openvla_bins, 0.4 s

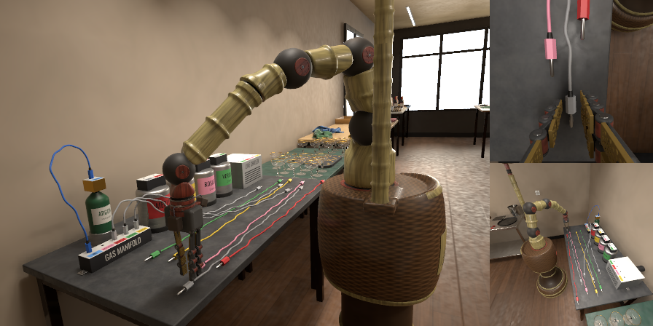R -151 286 869, 6 98 20, 88 5 -46, 28. Base. Camera 1265, -6 -98 -21

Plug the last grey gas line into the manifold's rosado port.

128 152 134 128 130 128 54 128 128 128
